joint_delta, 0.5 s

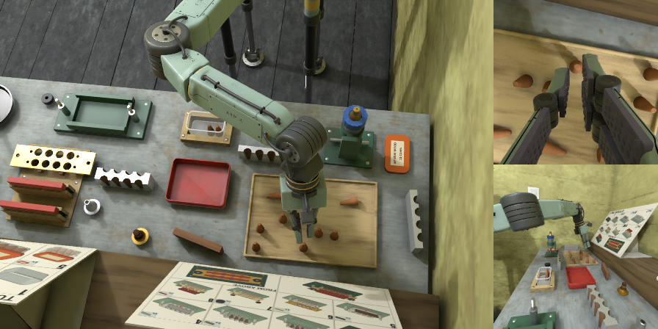R joints 21 104 -83 83 87 -83 -132, 839 238 97, 37 10 -92, 27 -96 0, 11. Torso joints 533. Camera 1135 264 1130, -37 -15 -92, -21 97 -8

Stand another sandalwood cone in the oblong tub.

R495480487493481516497506
